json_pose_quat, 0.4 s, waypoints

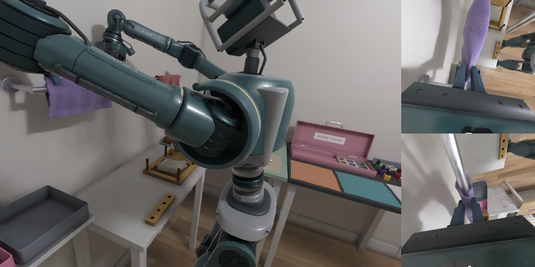R 548 15 483, -1 34 -94, -100 -1 0, 16. L 545 200 485, 1 -35 -94, -100 -1 0, 13. Base. Camera -58 582 586, 32 -88 -36, -92 -38 10
{"right": {"position": [0.548, 0.015, 0.483], "rotation": [0.121, -0.699, 0.693, 0.125], "gripper": 0.016}, "left": {"position": [0.545, 0.200, 0.485], "rotation": [0.125, 0.698, -0.693, 0.129], "gripper": 0.013}, "base": [0.000, 0.000, 0.000]}

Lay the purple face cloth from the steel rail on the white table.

{"right": {"position": [0.548, 0.014, 0.485], "rotation": [0.120, -0.700, 0.693, 0.124], "gripper": 0.011}, "left": {"position": [0.545, 0.200, 0.488], "rotation": [0.124, 0.698, -0.693, 0.131], "gripper": 0.009}}
